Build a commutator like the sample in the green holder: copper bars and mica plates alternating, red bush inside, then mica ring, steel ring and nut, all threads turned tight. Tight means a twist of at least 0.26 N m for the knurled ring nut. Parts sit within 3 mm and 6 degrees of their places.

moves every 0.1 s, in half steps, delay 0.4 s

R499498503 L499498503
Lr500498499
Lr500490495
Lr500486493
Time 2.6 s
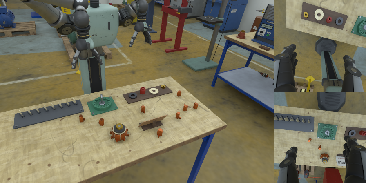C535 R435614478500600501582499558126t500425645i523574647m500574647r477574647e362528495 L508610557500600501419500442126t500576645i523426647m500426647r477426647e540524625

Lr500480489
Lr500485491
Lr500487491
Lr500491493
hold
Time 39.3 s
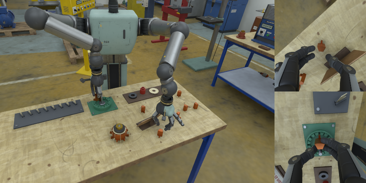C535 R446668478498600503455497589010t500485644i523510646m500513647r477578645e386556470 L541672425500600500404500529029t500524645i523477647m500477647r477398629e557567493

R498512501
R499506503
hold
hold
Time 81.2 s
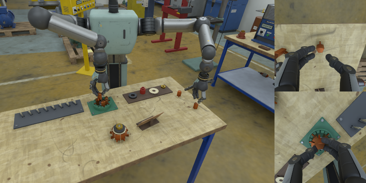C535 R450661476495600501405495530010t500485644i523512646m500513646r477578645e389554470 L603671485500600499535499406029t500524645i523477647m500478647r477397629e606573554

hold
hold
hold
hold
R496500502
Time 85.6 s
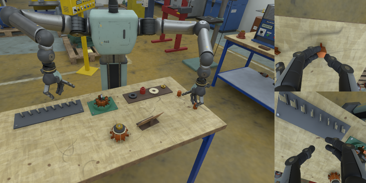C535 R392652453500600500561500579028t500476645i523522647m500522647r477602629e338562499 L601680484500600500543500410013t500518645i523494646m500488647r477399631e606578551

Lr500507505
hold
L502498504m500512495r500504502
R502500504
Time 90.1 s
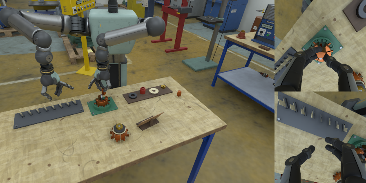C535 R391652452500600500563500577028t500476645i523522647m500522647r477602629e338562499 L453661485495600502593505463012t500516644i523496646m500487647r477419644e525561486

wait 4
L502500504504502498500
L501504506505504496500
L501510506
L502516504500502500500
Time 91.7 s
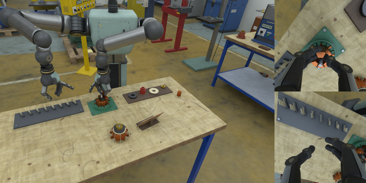C535 R391652452500600500563500578028t500476645i523522647m500522647r477602629e338562499 L453669486496600504592505461012t500516644i523496646m500487647r477419644e523566485

hold
L503500501t500493497i500502499m500510496
Lt500501500i500501500m500501500
L502500504i500499500m500499500
hold
L502498504t500501500i500498500m500499500
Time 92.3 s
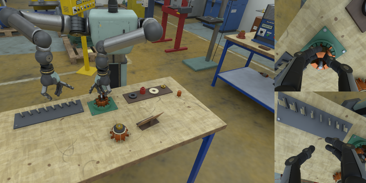C535 R391652452500600500563500577028t500476645i523522647m500522647r477602629e338562499 L453670486496600504592505461012t500516644i523496646m500487647r477419644e522567485

L501494502
L501480502496500497500t500505500i500494500m500496499r500499499e489478505
L502462504495500494500t500509500i500487500m500493499r500489493
L502444504495500494500t500507500i500485500r500484490
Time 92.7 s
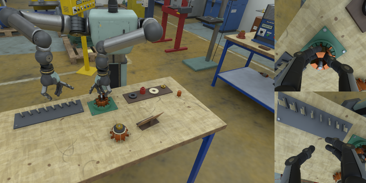C535 R391652452500600500563500577028t500476645i523522647m500522647r477602629e338562499 L453670486496600504592505461016t500518644i523494646m500484648r477419644e522567485

L500432504r500484490
L502442504t500501500r500489491
L504464503t500499500
L503482501r500496496
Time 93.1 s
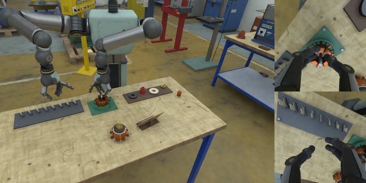C535 R391652452500600500563500578028t500476645i523522647m500522647r477602629e338562499 L453665486499600501592501461025t500523644i523487646m500480647r477414641e520561487

L501494502r500498498
hold
hold
Rt500499500i500501500m500501500 Lr500496497
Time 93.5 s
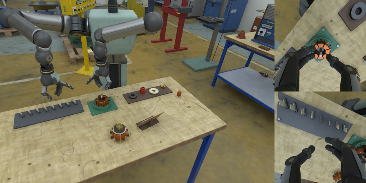C535 R392652452500600500563500577028t500476645i523522647m500522647r477602629e338562499 L453655486500600500592500461030t500525644i523478646m500477646r477403634e522556488

Rt500492502i500512503m500508502
Rt500476505i500537503m500524504
R501498502t500463503i500563492m500539502 Lr500496496
Rt500458499i500561485m500542498 Lr500496496
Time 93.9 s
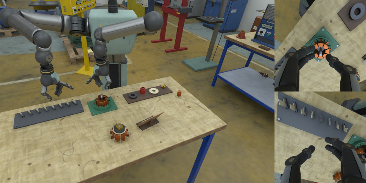C535 R391652452500600500563500577028t500476645i523522647m500522647r477602629e338562499 L453654486500600500592500461029t500524644i523478646m500477646r477404635e522556488

Rm500531496
Ri500519489
Rt500488496i500512491
Rt500493497
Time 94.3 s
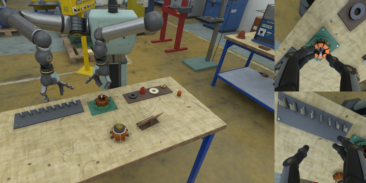C535 R391652452500600500563500578095t500445650i523578645m500558650r477602629e338562499 L453654486500600501592500461029t500524644i523478646m500477646r477401633e522556488

Rt500496498
Ri500502498 B497494504
B492485510
B487474516
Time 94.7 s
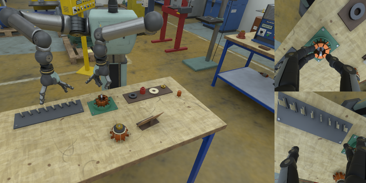C535 R391652452500600500563500577126t500426646i523601631m500574647r477602629e338562499 L453654486500600501592500461029t500524644i523478646m500477646r477401633e522556488

Ri500502498 B482463522
Ri500503497 B478454527
B476449531
B474445534
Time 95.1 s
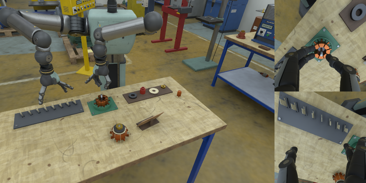C535 R389652452500600500561500579126t500425645i523600631m500574647r477602629e334562498 L450654487499600501593501464029t500524644i523478646m500477646r477401633e517556492

B473442536
B473443535
B474445534
B476449531
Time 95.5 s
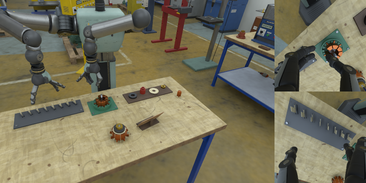C535 R378652452500600500555500584126t500425645i523600631m500574647r477602629e323562494 L436654493500600500596500471029t500524644i523478646m500477646r477401633e506556500

B480456527
B483465521
B488475516
B493486510
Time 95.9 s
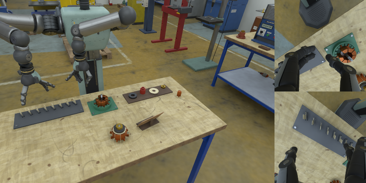C535 R364652451500600500545500590126t500425645i523600631m500574647r477602629e303562485 L417654497500600500598500482029t500524644i523478646m500477646r477401633e484556514

hold
hold
hold
hold
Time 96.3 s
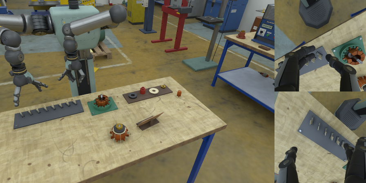C535 R358652449500600500540499592126t500425645i523600631m500574647r477602629e296562480 L408654498500600500599500488029t500524644i523478646m500477646r477401633e475556519

hold
hold
hold
hold
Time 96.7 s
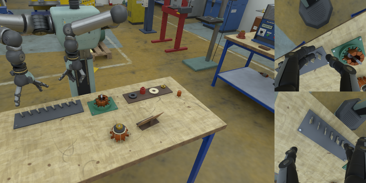C535 R359652449500600500540500592126t500425645i523600631m500574647r477602629e295562480 L410654499500600501599500488029t500524644i523478646m500477646r477401633e475556519

Rt500501500i500502498m500499500 L508488503500498500500
Rt500505500m500496500 L515474504500492500500
Rt500508500m500492500 L537462507500480500500e530460525
Rt500510500m500490500 L563458512500468500500e550452538
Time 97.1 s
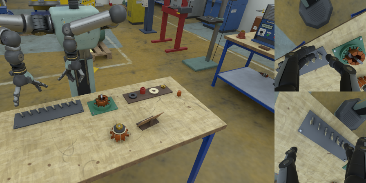C535 R359652449500600500540500592126t500425645i523600631m500574647r477602629e295562480 L409654499500600500599500487029t500524644i523478646m500477646r477401633e474556519

Rt500511500m500490499 L594468515500454500500e579474544
R502498504t500509500m500490499 L618484519500440500500e600500550
Rt500507499m500490499 L633496518500434500500e603502561
Rt500506500m500490500 L635500517500432500500e594488575
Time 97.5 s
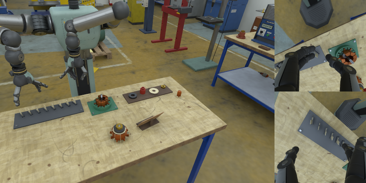C535 R359652449500600500540499592116t500432645i523600632m500566647r477602629e295562480 L416647499500600500600500502029t500524644i523478646m500477646r477401633e481549524

Rt500506499m500489500 L636498519500430500500e588494582
Rt500507500m500489498 L636498519502430499500e587510583
Rt500508500m500488493 L636498519502430499500e578518582
Rt500508500m500488488 L638500520501430497500e564506587
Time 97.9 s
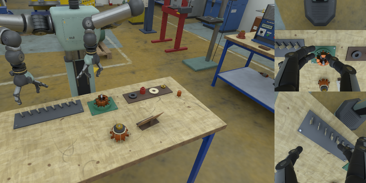C535 R359652449500600500540500592094t500442645i523599632m500553646r477602629e295562480 L444646503499600500588501548029t500524644i523478646m500477646r477401633e503547539

Rt500509498m500489486 L638500520499430498500e551500587
Rt500509495m500490490 L638498518499430498500e548508586
Rt500509492m500491495 L638498520500430500500e541522576
Rt500509490m500490499 L638498520500430500500e534524570
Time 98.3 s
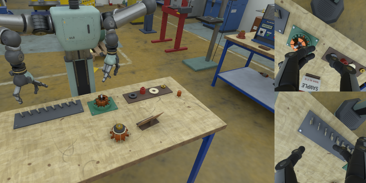C535 R359652449500600500540500592071t500449645i523600632m500538640r477602629e295562480 L473646507500600500551500586029t500524644i523478646m500477646r477401633e521549558

Rt500509488m500489500 L638498520499430498500e526524558
Rt500510491m500490500 L636498519501430497500e520522546
Rt500508494m500495500 L635498517501430497500e515520535
Rt500507498m500496500 L638500518499430498500e510518526
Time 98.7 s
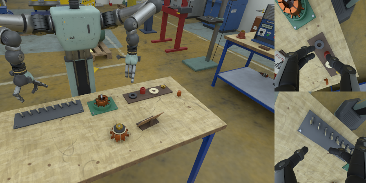C535 R359652449500600500540500592047t500461638i523600632m500526631r477602629e295562480 L503646511499600500500500600029t500524644i523478646m500477646r477401633e530553577

Rt500506500 L635506517499432498500
Rt500507501 L635516517499430498500
Rt500506501 L633536518499430498500
Rt500505500 L635556517499430498500
